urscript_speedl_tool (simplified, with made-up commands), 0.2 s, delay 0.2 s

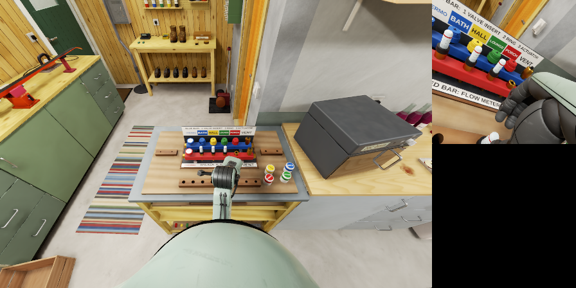R 60 684 396, 3 100 7, 36 -7 93, 28, tips 19 33 149, 31 79 150, 8 80 149, -13 49 79. Base. Head 7 49. Camera 1681, 0 75 66, 100 0 0

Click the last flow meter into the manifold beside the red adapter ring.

speedl(in_tool([0.000, -0.005, 0.076, 0.00, 0.00, 0.00]), a=5)
rq_move(211)
set_thumb([0.001, 0.029, 0.000])
set_index([0.000, -0.020, 0.005])
set_middle([0.000, -0.020, 0.005])
set_ring([0.000, 0.000, 0.000])
set_base([0.000, 0.000, 0.00])
set_head([0.00, 0.00])
